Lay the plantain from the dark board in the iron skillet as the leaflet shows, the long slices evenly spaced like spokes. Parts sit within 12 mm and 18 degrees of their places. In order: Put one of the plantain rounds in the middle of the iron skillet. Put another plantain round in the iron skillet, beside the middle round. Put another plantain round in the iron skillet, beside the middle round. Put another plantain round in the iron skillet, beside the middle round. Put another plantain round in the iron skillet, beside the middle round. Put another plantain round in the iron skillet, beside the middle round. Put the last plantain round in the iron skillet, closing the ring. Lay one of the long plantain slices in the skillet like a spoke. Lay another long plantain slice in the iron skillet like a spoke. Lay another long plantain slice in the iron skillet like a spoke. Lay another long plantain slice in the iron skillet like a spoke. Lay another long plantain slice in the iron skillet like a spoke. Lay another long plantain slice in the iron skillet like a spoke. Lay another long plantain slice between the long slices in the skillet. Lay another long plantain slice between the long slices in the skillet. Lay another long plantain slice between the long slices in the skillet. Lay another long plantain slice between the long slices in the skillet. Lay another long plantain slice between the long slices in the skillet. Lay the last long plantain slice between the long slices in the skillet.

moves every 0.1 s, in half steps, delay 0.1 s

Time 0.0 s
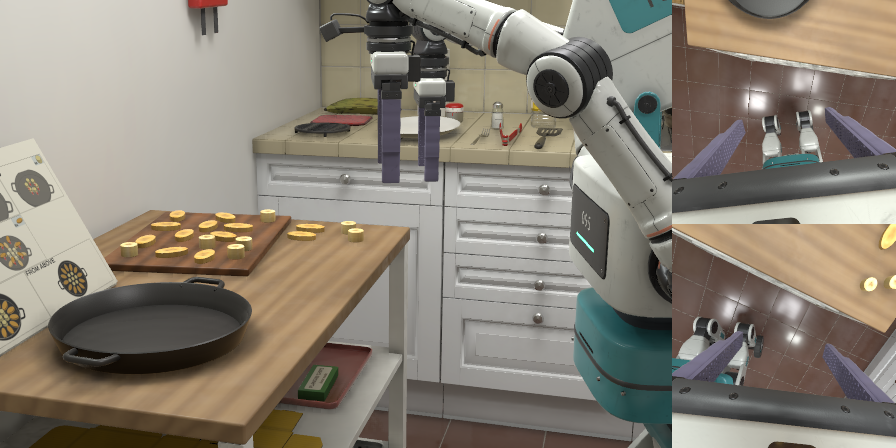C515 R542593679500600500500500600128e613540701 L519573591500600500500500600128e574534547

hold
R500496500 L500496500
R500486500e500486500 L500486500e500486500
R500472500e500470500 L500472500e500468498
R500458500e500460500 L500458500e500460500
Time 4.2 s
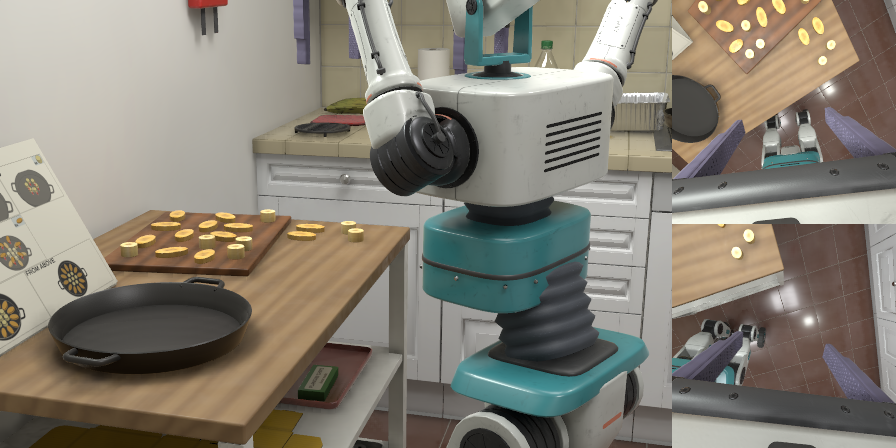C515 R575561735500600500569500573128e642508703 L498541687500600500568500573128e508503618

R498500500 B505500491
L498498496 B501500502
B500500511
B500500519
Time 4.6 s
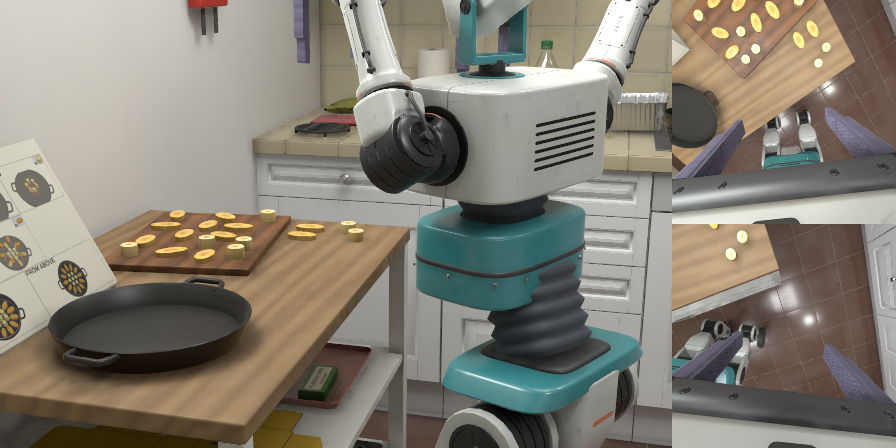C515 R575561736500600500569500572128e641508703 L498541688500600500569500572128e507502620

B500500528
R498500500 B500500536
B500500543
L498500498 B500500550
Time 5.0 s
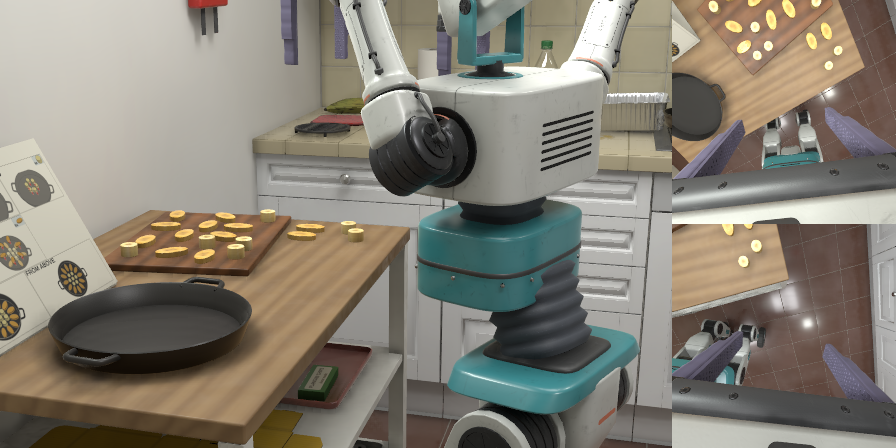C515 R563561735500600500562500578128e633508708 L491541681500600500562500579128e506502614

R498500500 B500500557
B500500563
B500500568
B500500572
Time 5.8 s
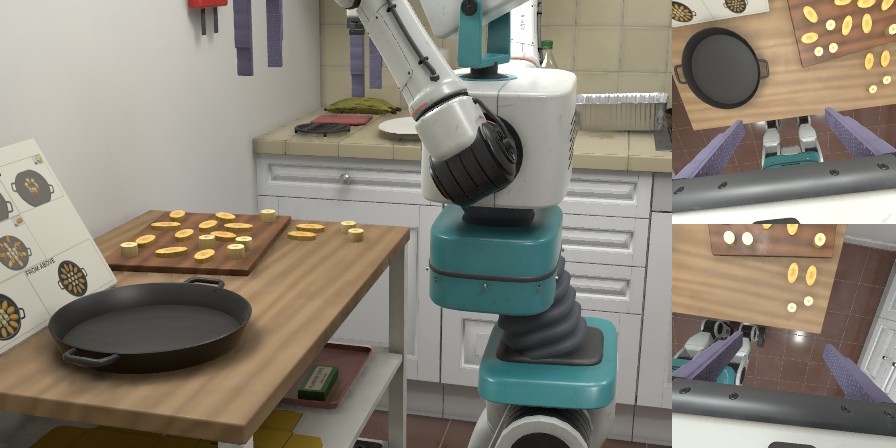C515 R509561718500600500522500598128e582508724 L467541637500600500522500598128e511502582

B500500580
B500500579
B500500577
B500500574
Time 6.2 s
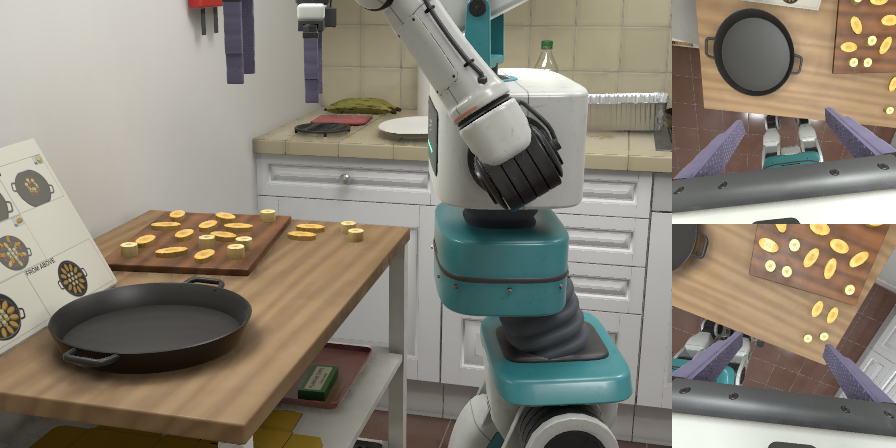C515 R487561701500600500500500600128e560508724 L464541613500600500500500600128e517502571

B500500570
B500500565
B500500560
B500500554
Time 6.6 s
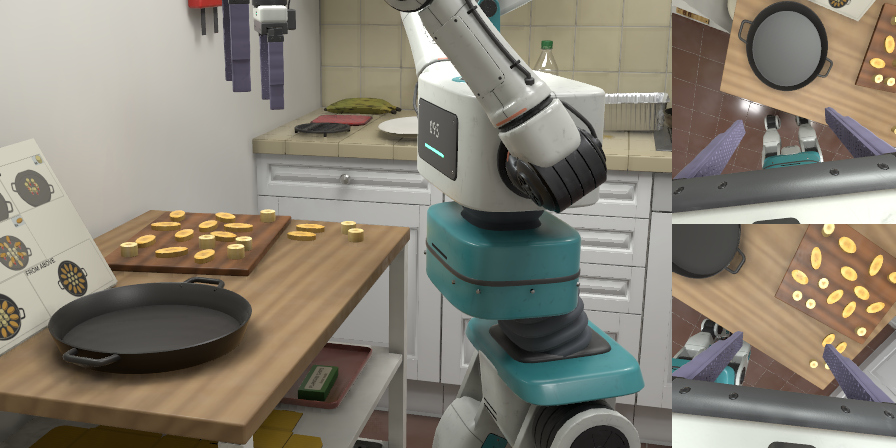C515 R468561679500600500477500597128e531508716 L466541588500600500477500597128e529502558

L500500502 B500500547
B500500539
B500500531
R502500502 B500500523
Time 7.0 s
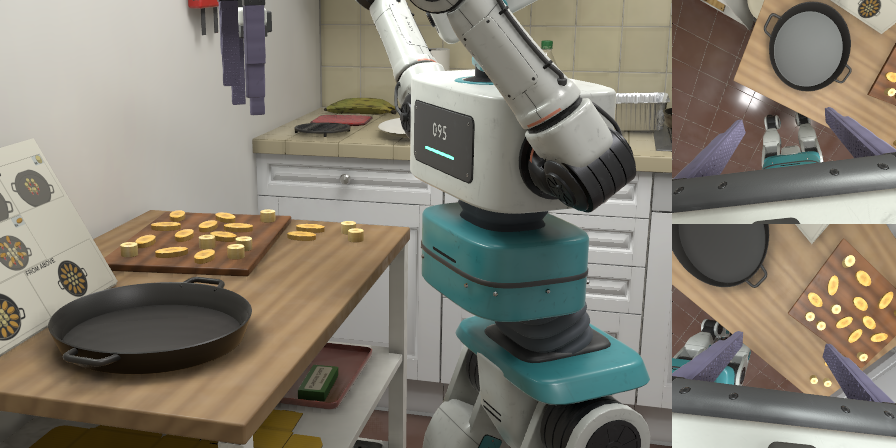C515 R460561665500600500465500594128e518508710 L469541575500600500465500594128e535502553

B500500515
L500500502
R500500502
L500500502
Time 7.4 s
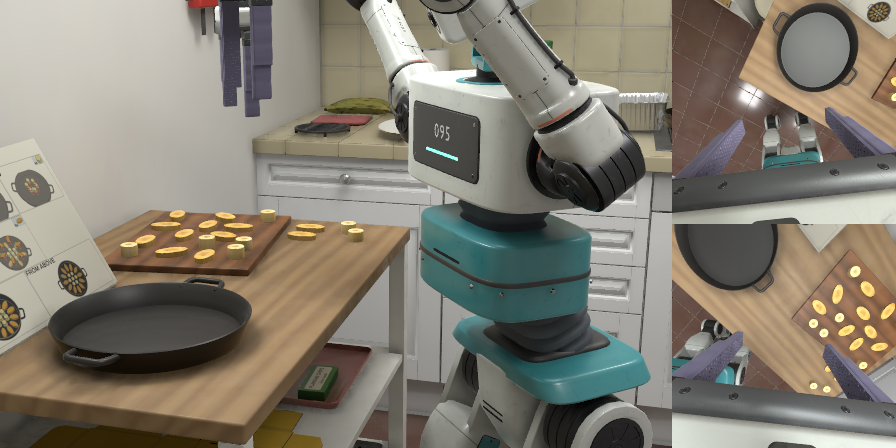C515 R459561662500600500463500593128e515508709 L470541572500600500463500593128e537502552

hold
hold
hold
R500500504
R499500510502502500500
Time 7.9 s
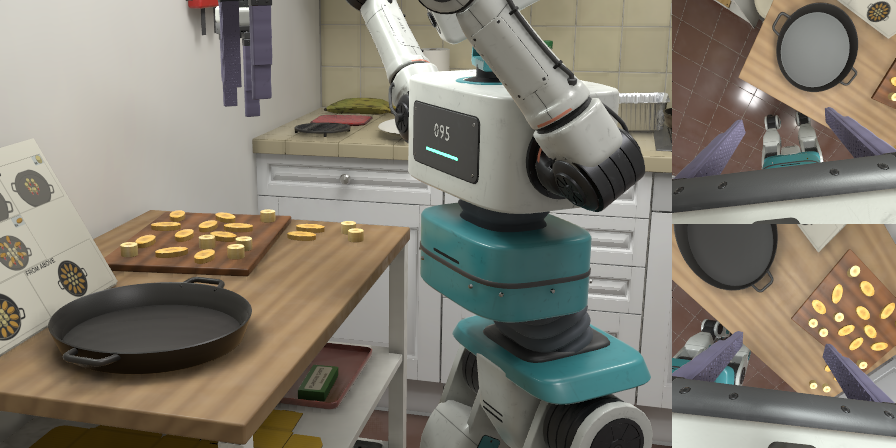C515 R459561663500600500463500593128e516508709 L470541572500600500463500593128e537502552

R498500522504504502500e512498503
R495500534504506504500e519498508
R496500546506506505500e523500510
R497502560508508505500e527502513
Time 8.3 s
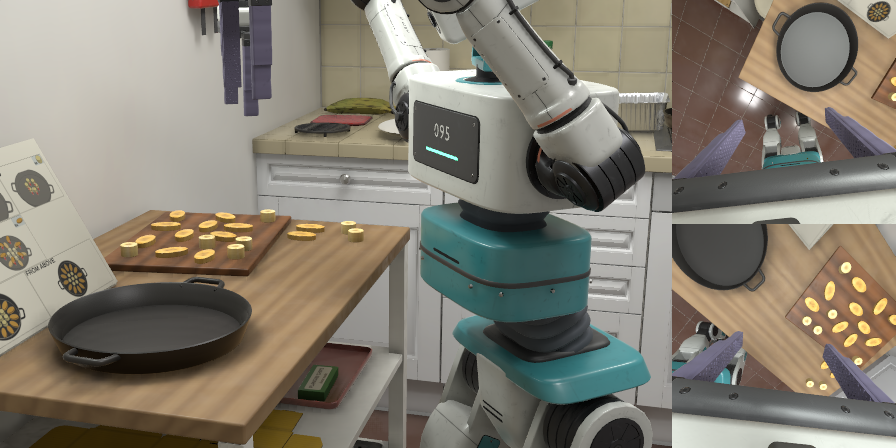C515 R458561670498600503467496594128e519508711 L470541572500600500463500593128e537502552

R500504570510510505500e533504515
R503504581510512505500e539506518
R508506591510514505500e542508520
R513508598510514503500e546510520
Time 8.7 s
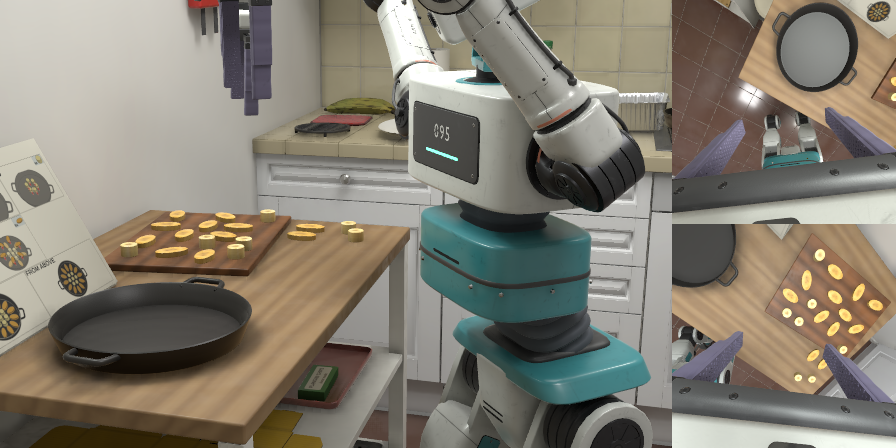C515 R458562687494599510475489596128e527510715 L470541572500600500463500593128e537502552

R521514604510514503500e548514521
R528518609510516501500e552518523
R536526610510516499500e552522523
R544534609508514497500e554528523
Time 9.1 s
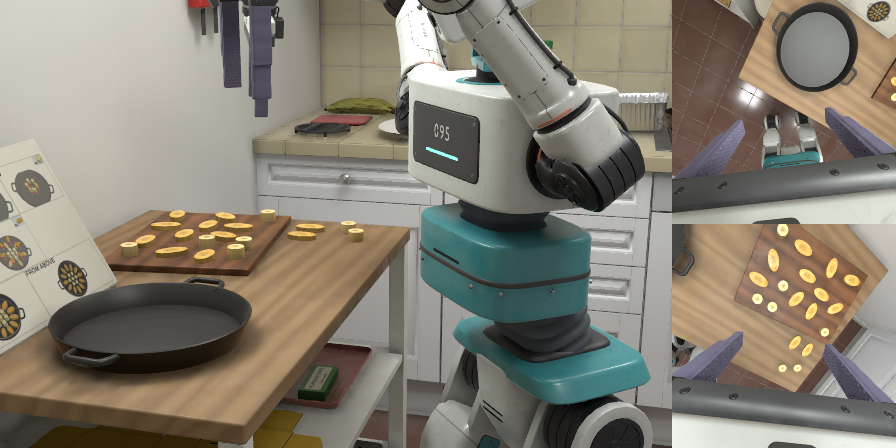C515 R463565708495599515485484598128e536513719 L470541572500600500463500593128e537502552

R553542605506514497500e554534525
R557550600505514494500e552540525
R562560590503512492500e548544522
R563568578499510490500e544548520
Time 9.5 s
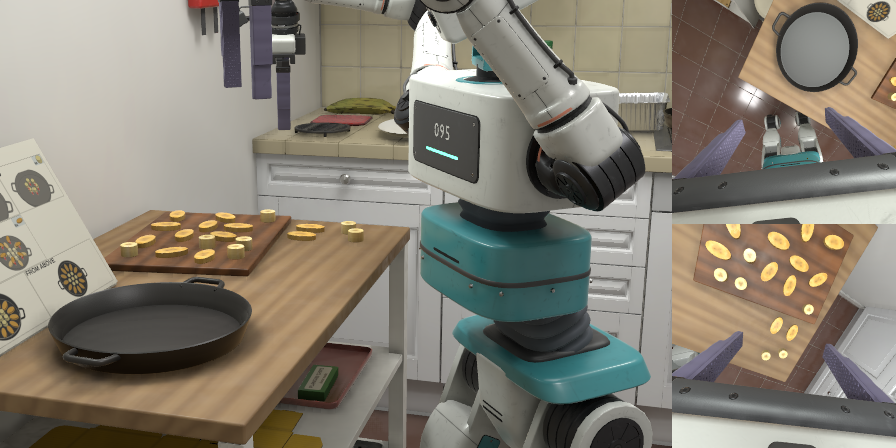C515 R477577732500598518495482598128e551524726 L470541572500600500463500593128e537502552

R564574566497508488500e540550520
R563580556497504488500e537552517
R560582544495502488500e535554515
R555582531493500489500e529556513
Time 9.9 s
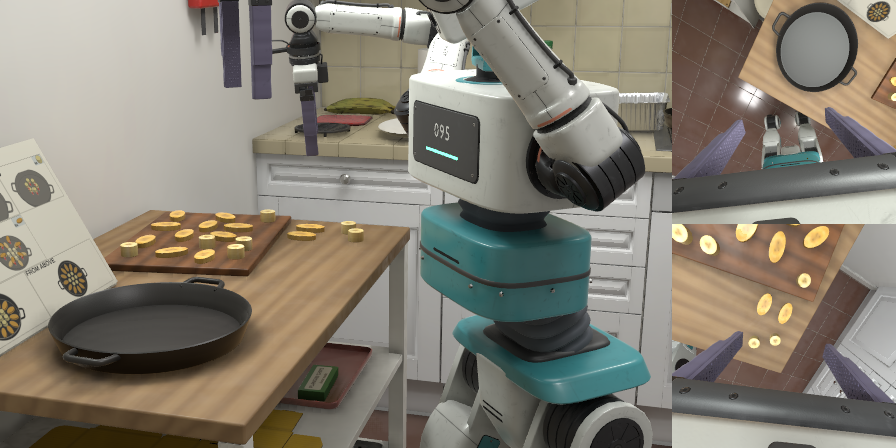C515 R491595745509599514498486599128e559536730 L470541572500600500463500593128e537502552

R548582521493498489500e525556512
R543580510493498489500e521554510
R538574501493496489500e515548507
R532566497493494491500e512544505
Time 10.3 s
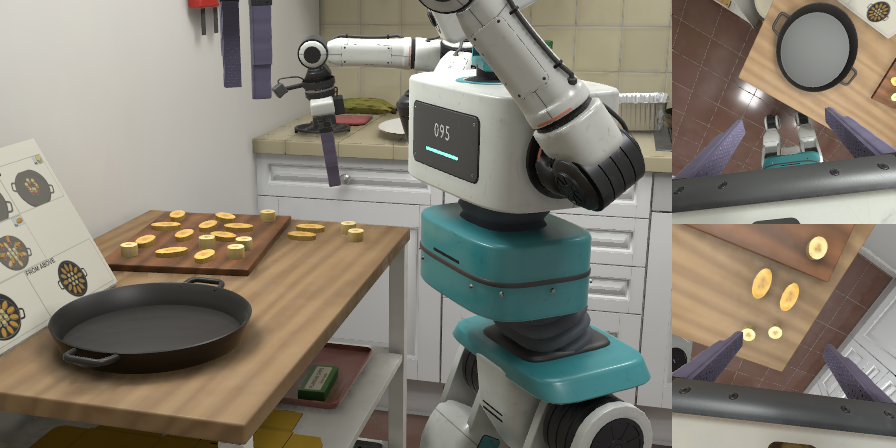C515 R500612747516598508495492600128e564547732 L470541572500600500463500593128e537502552

R527558494493494491500e508540505
R521552492493496493500e504538504
R517542492494496495500e504532502
R513532491496496496500e506520501
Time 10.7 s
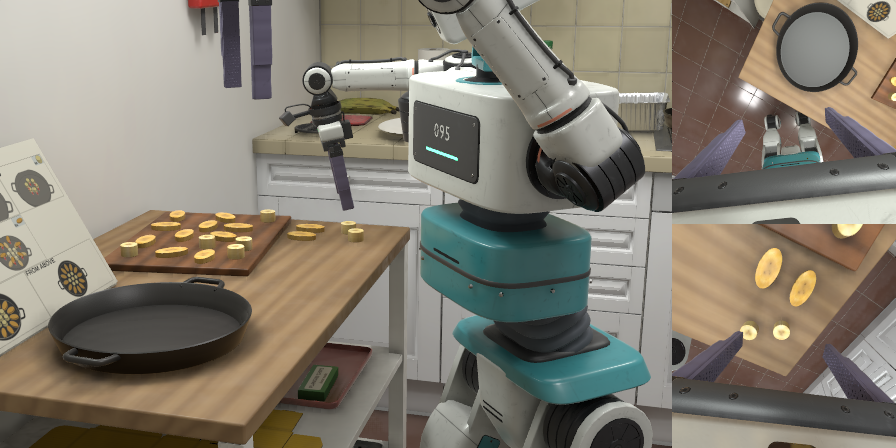C515 R505623746521598504491498600128e565554733 L470541572500600500463500593128e537502552

R509522495496496498500e502512500
R502512496e502510500
hold
hold
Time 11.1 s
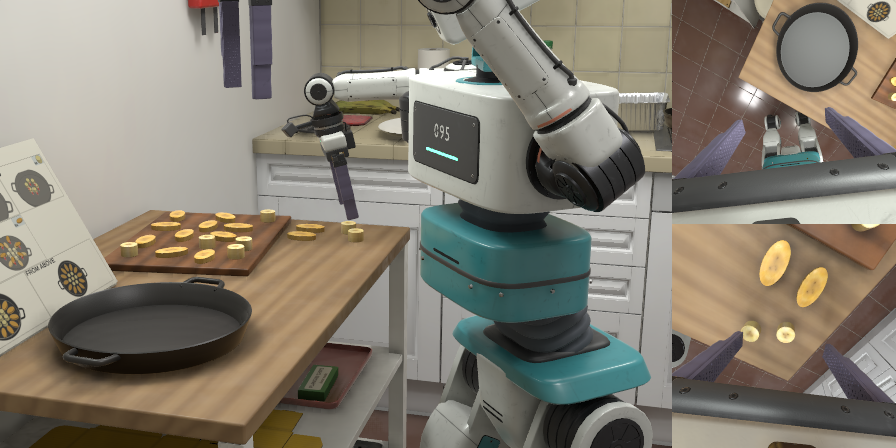C515 R506627745522598502489500599128e566558733 L470541572500600500463500593128e537502552

hold
R502500500500500498460
R502500500500500498460
R500500500500500500460
hold
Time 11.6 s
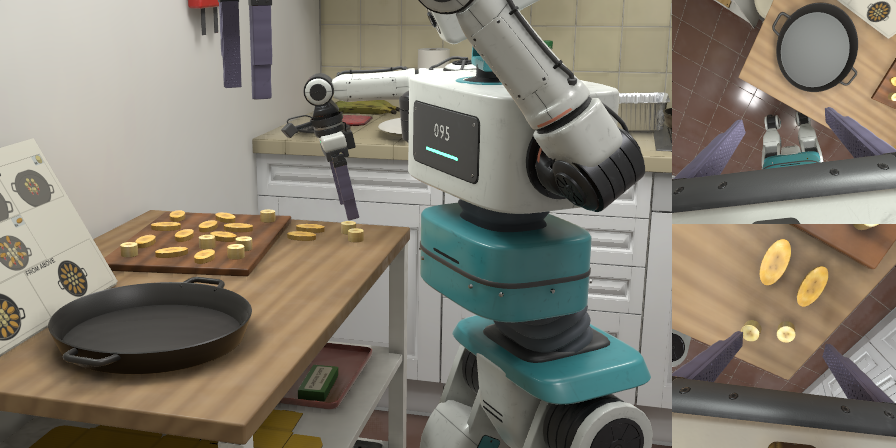C515 R507627745523597502489500599109e566558733 L470541572500600500463500593128e537502552

R500500500500500500460
R500500500500500500460
hold
hold
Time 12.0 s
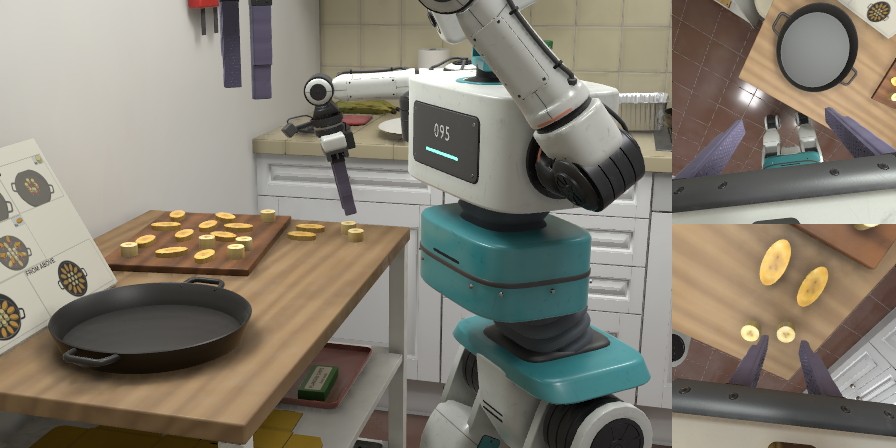C515 R507627745523597502489500599048e566558733 L470541572500600500463500593128e537502552

R500516502
R502546504
R504556504
R502540502
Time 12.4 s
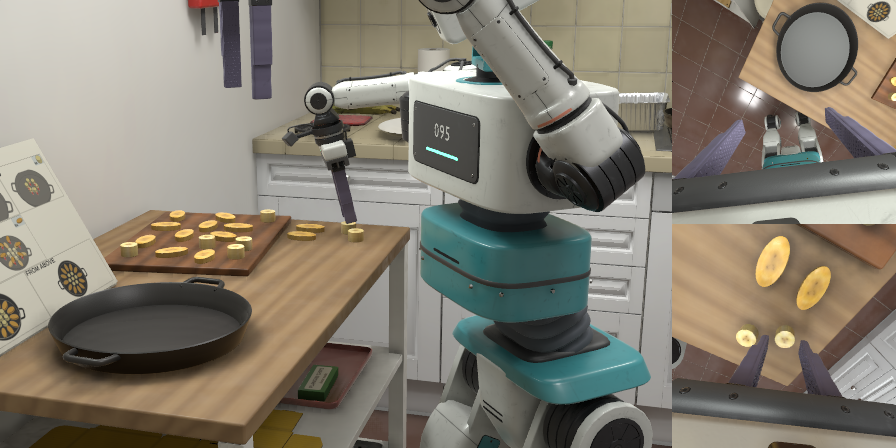C515 R507635745523597502489500599048e565559733 L470541572500600500463500593128e537502552

R500520500
hold
hold
R500500500500500500481
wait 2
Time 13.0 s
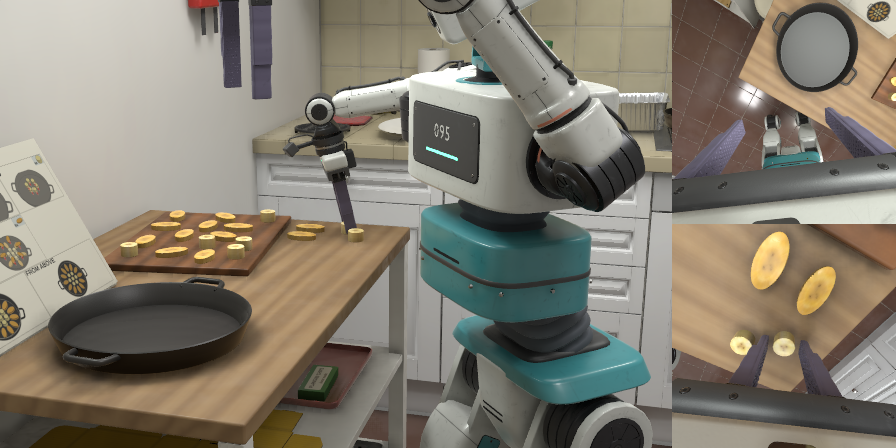C515 R507638746523597502489500599048e565559733 L470541572500600500463500593128e537502552

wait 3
R500500500500500500496
hold
hold
R500470500
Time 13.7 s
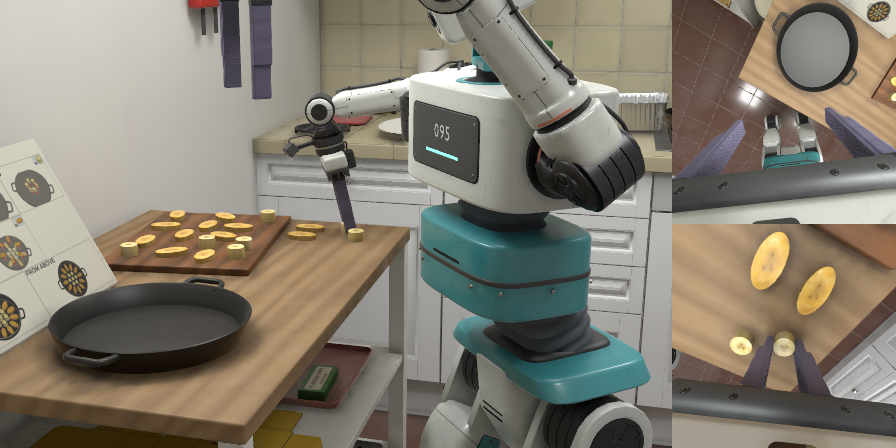C515 R507638746523597502489500599032e565559733 L470541572500600500463500593128e537502552

R497442494
R485432470e488472501
R471438443e478470504
R459458422500500498500e459468508
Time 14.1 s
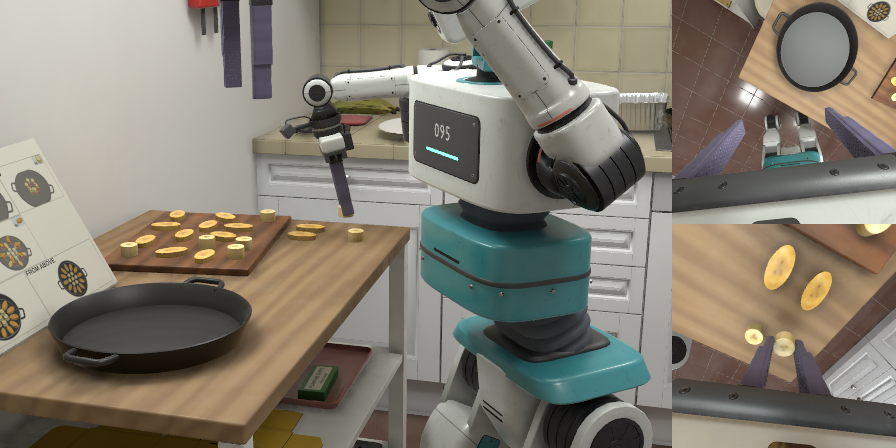C515 R505626741522597503489500599032e565556733 L470541572500600500463500593128e537502552

R454478409e445474511
R451492403e439486512
R451500403e431502512
R451502403e423514511
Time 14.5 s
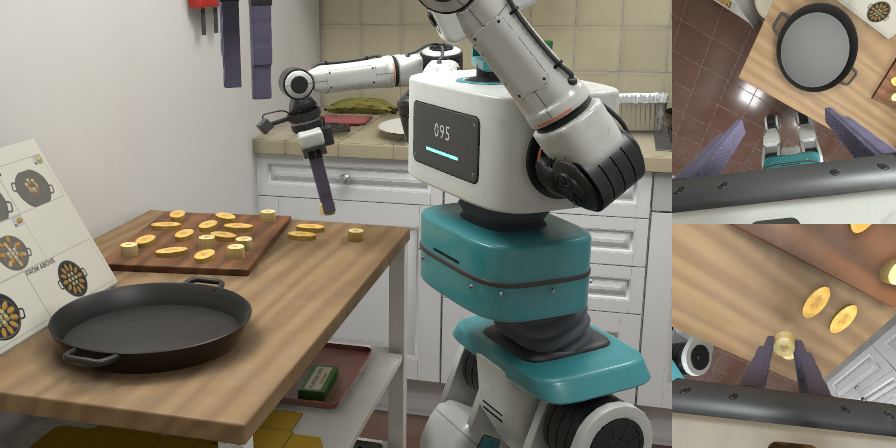C515 R493621719523597504489499599032e550551736 L470541572500600500463500593128e537503552

R451500403e417520508
R451500403e411522504
R450500405e402526495
R450500405
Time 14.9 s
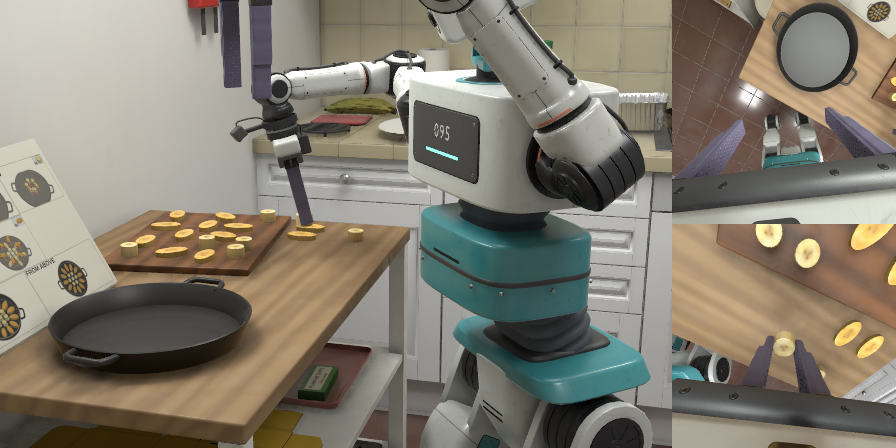C515 R482621697523597503489499599032e529556737 L470541572500600500463500593128e537502552

R449500403
R451500403
R451502403
R451502403
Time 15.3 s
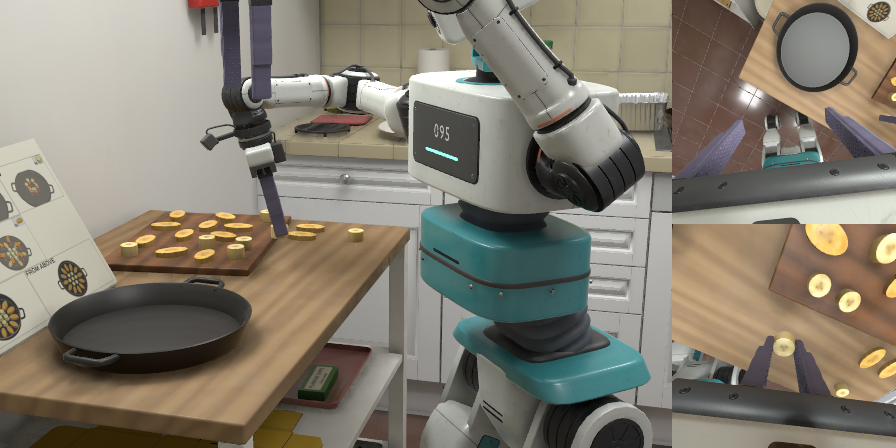C515 R471621676523597503489499599032e505563729 L470541572500600500463500593128e537502552

R451500403e407526443
R450500405e414516436
R448500405e418518426
R450500405e425518421
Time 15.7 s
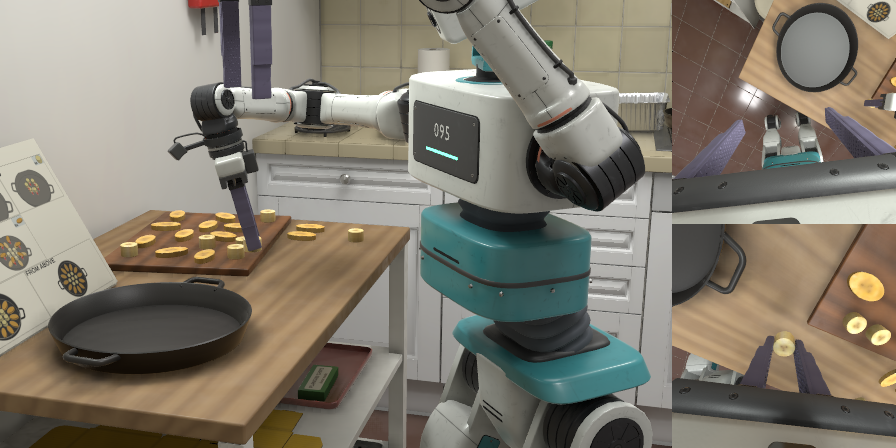C515 R460621655524597503489499599032e485568714 L470541572500600500463500593128e537502552

R451500403e433512418
R451500403e441492418
R451500403e449484417
R450500405e454484409
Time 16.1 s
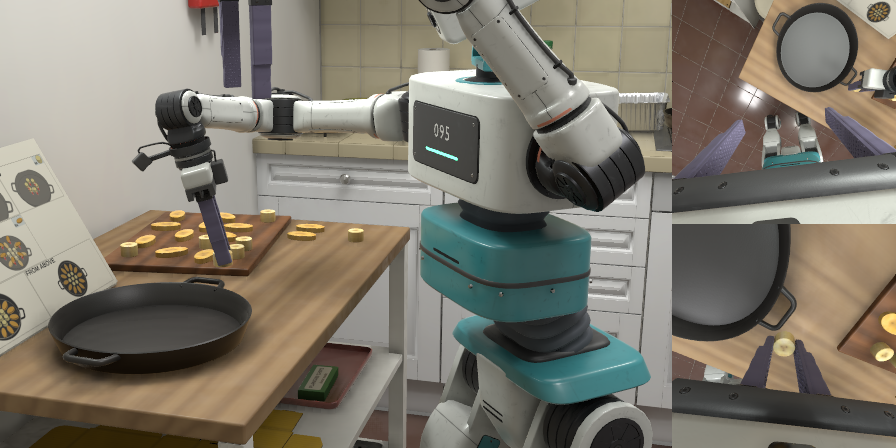C515 R451621636524597503489499599032e474569700 L470541572500600500463500593128e537502552

R450500405e461490404
R448500405e467492399
R448502405
R448502405
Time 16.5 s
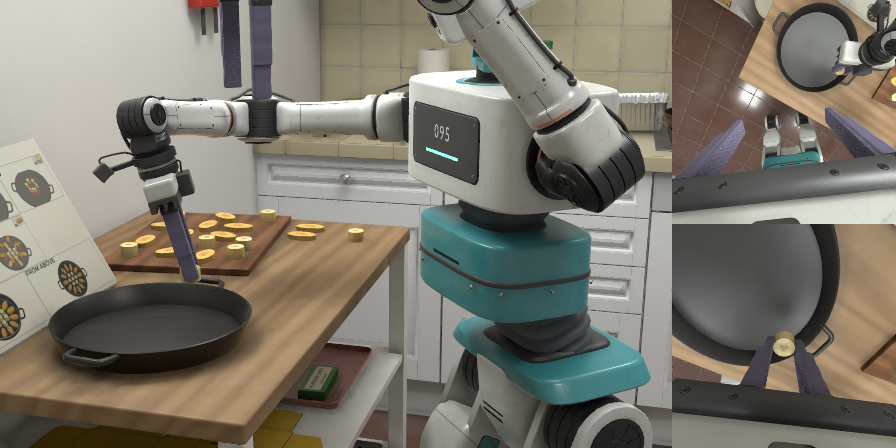C515 R440621615524597503489499599032e464567678 L470541572500600500463500593128e537503552

R450506409
R459516426
R469524447
R482518472
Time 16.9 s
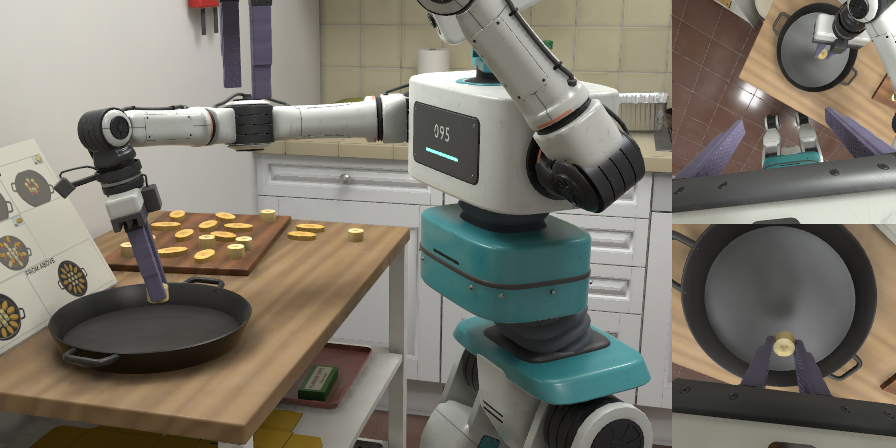C515 R430624595524597503489500599032e463565650 L470541572500600500463500593128e537503552

hold
hold
hold
hold
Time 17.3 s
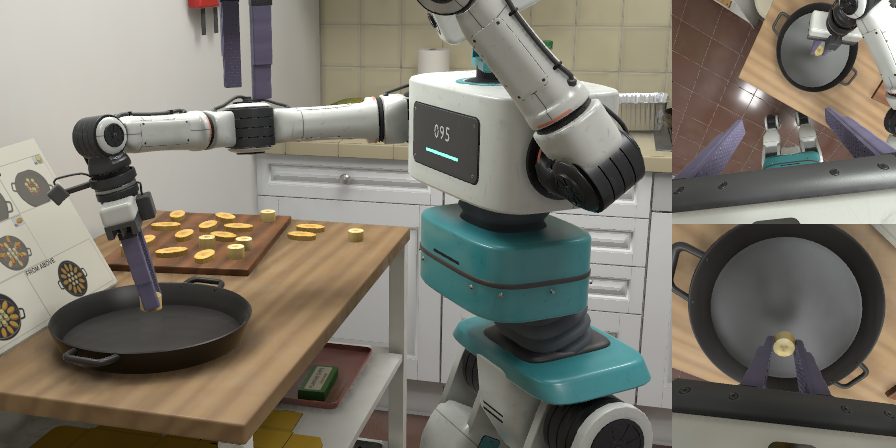C515 R429625594523597503489500599032e463566649 L470541572500600500463500593128e537503552

hold
R500532500500502502500
R500562500
R500556502
R498532500500500500510
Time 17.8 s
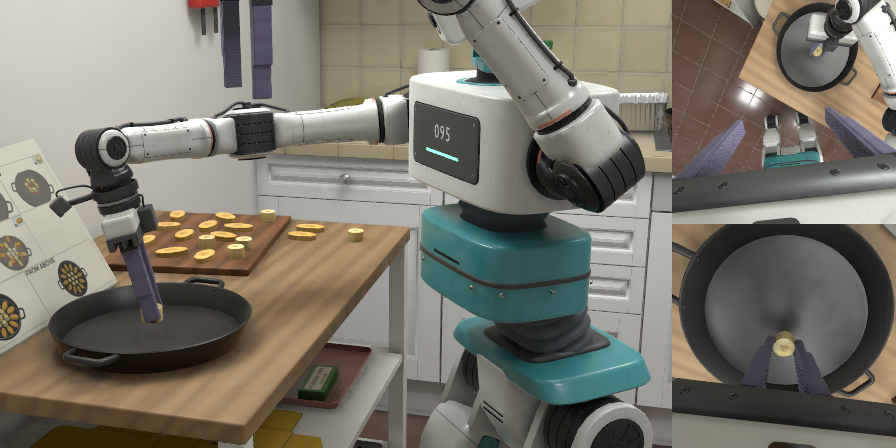C515 R429633594522597503490500599032e463571649 L470541572500600500463500593128e537503552

R500514500500500500506
hold
hold
hold
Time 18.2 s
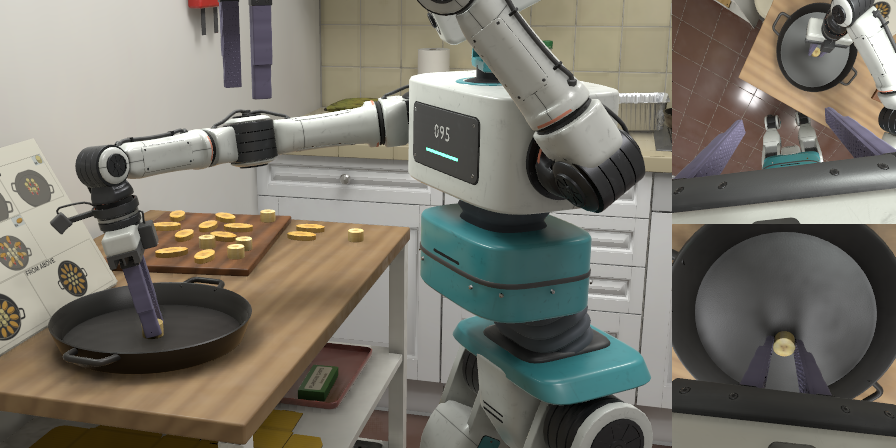C515 R429636594523597503490500599042e463571649 L470541572500600500463500593128e537503552

hold
hold
hold
R502470502
R505440509500500500510e496466518
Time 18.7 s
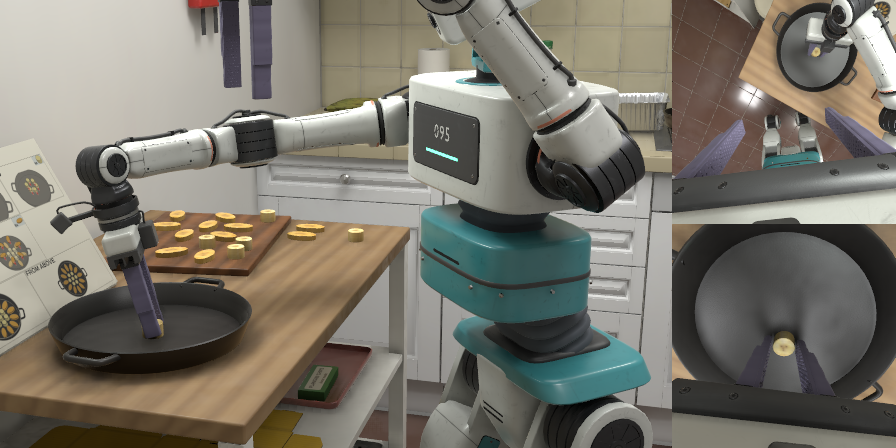C515 R429634595523597503490500599038e463570650 L470541572500600500463500593128e537503552

R519434532
R537446562
R549466583
R554482591
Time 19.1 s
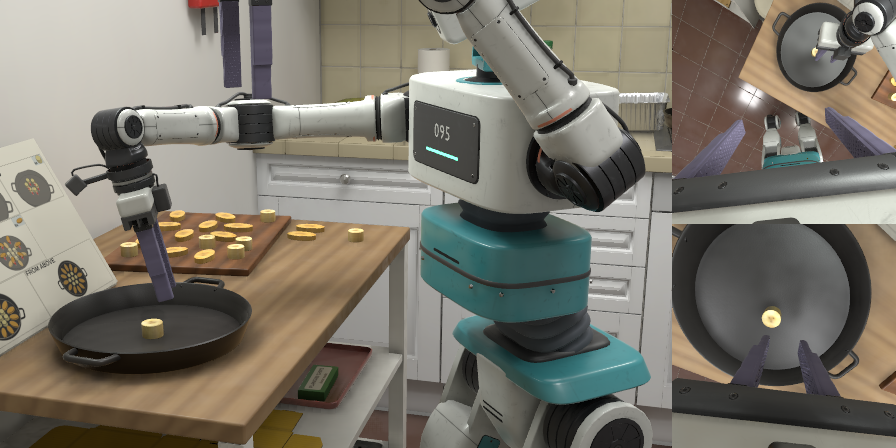C515 R435623604522598502490500599048e462566660 L470541572500600500463500593128e537502552

R556494593500498498500
R557500596
R557502596500500498500e537502604
R557502596e543496598
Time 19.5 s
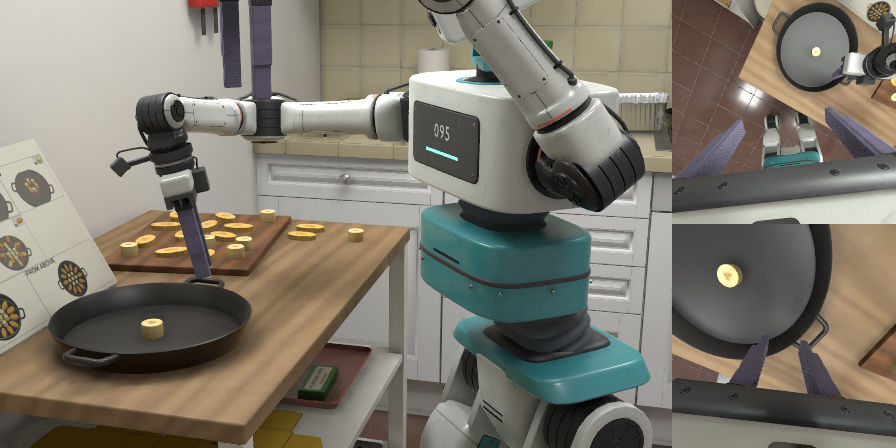C515 R447621624521598502489500599048e467568685 L470541572500600500463500593128e537502552

R558500594e550496593
R556502593e558498590
R556500593e566494588
R557500596
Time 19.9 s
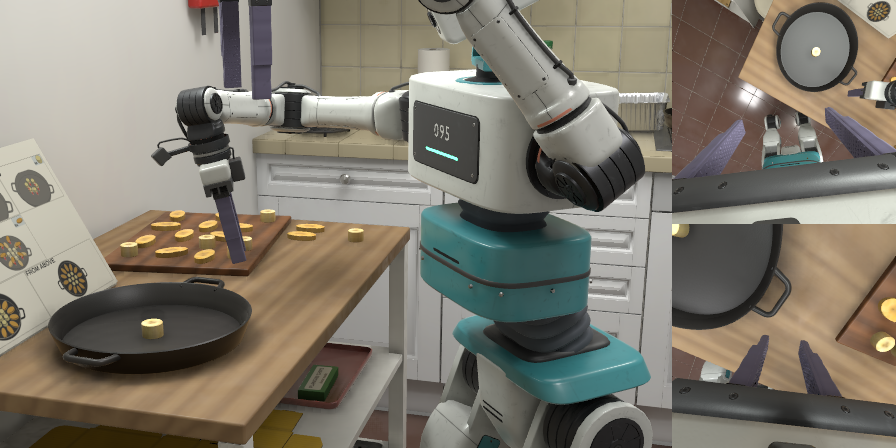C515 R459621645521598502489500599048e478567707 L470541572500600500463500593128e537502552

R558500594
R556502593
R555502595
R555500595
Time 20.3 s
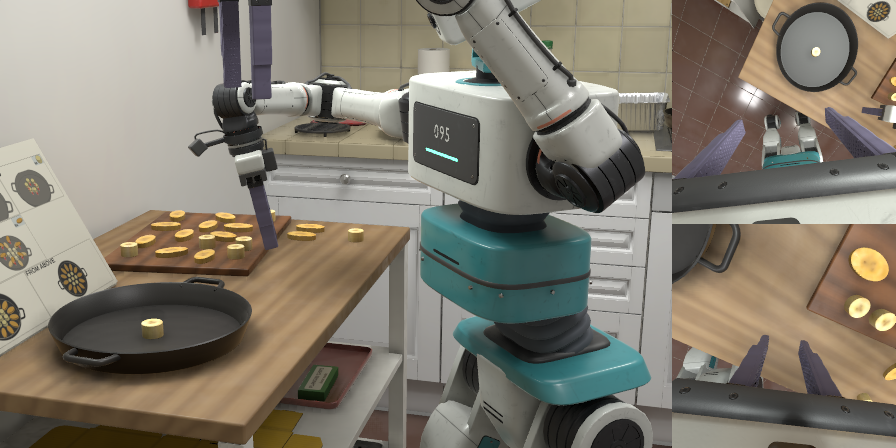C515 R473621668521598502489500599048e502564728 L470541572500600500463500593128e537503552

R556500593
R556500593
R556500593
R558500594
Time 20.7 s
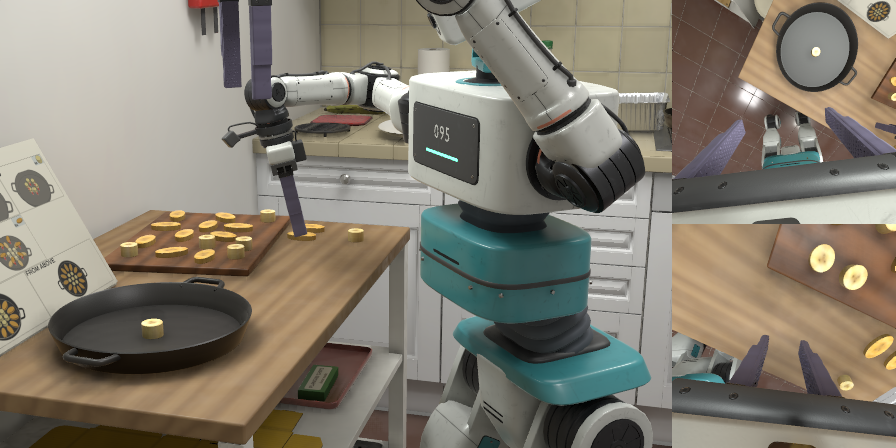C515 R484621686521598502489501599048e521560735 L470541572500600500463500593128e537503552

R556500593
R556500593
R556500593
R556500591
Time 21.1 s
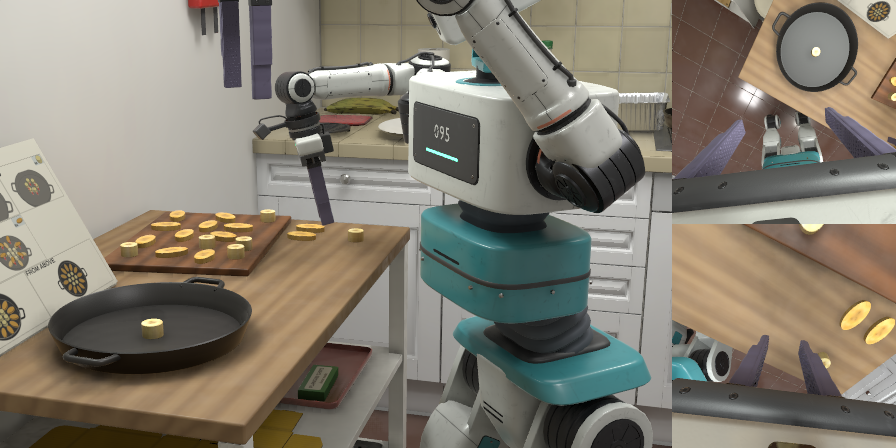C515 R497621707522598502489501599048e548555737 L470541572500600500463500593128e537503552

R554504591
R550510589
R540524568
R526534543502498500500
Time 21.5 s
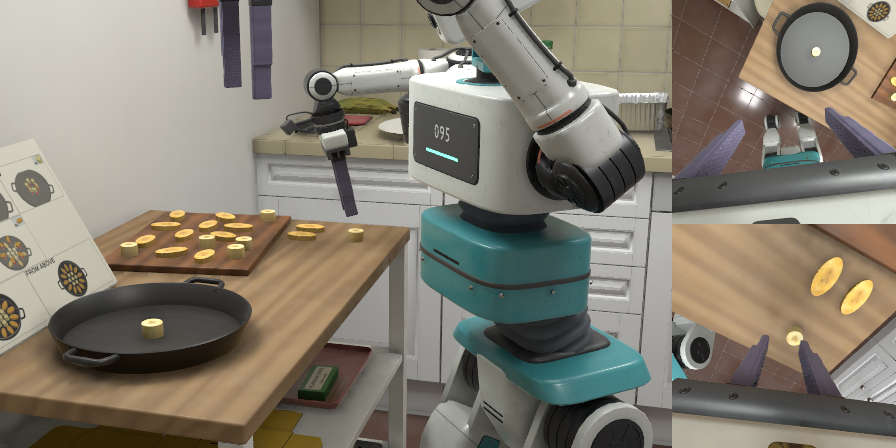C515 R509624727522598502489501599048e569552731 L470541572500600500463500593128e537503552

R512524521
R503508508
hold
hold
R498530498500500498500
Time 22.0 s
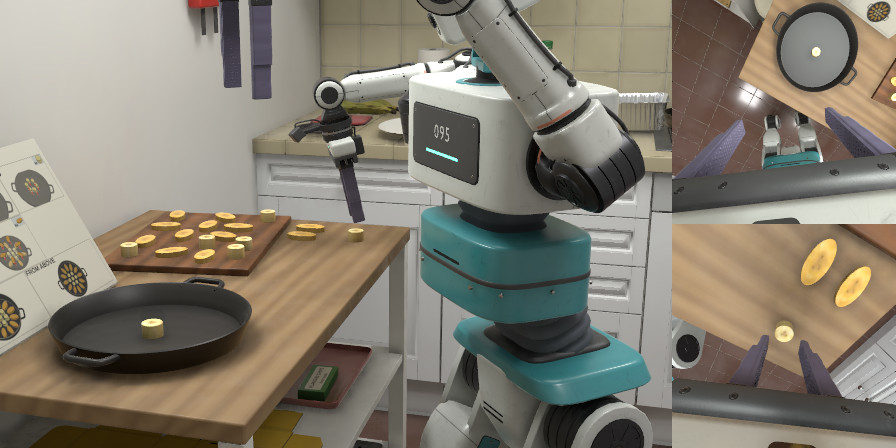C515 R511627730522598503489500599048e571553730 L470541572500600500463500593128e537503552

R498556498
R500550500
R500530500e494512503
R500512498
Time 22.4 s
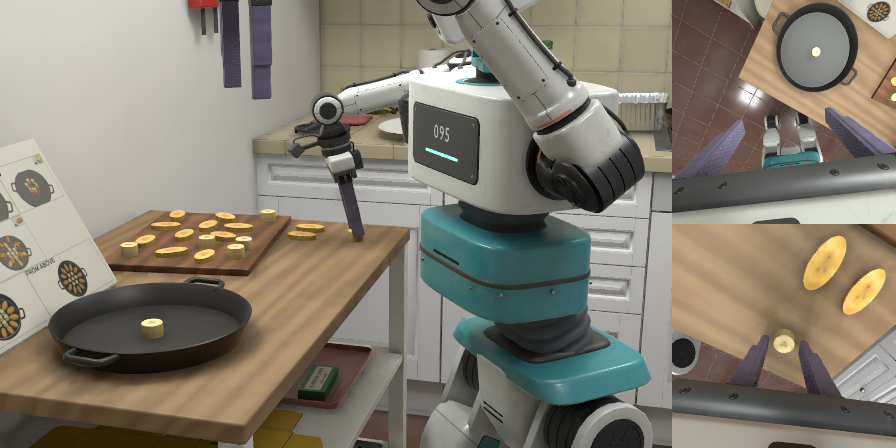C515 R510636730523597502489500599048e568553732 L470541572500600500463500593128e537503552

hold
hold
R500500500500500500481
R500500500
hold
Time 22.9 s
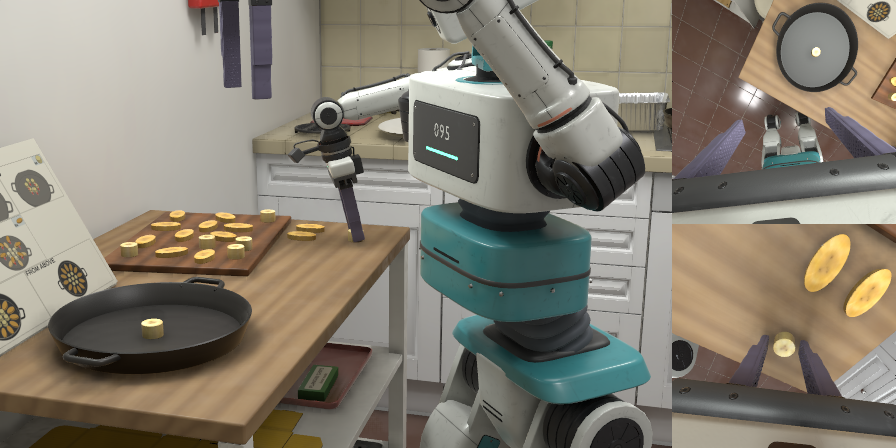C515 R511638730523597503489500599048e568555732 L470541572500600500463500593128e537502552

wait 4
R500500500500500500496
hold
hold
R500470500
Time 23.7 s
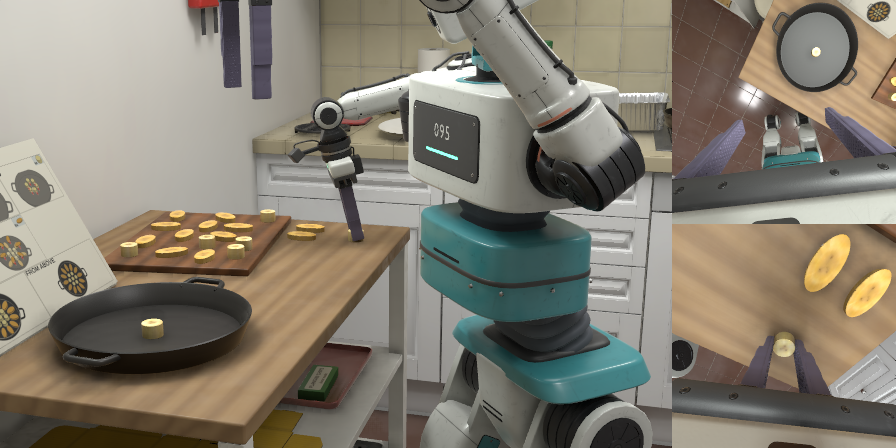C515 R511638730523597503489500599032e568555732 L470541572500600500463500593128e537502552

R497442494500502500500
R485432468500504500500
R469438441500506498500e467498513
R459458420500508498500
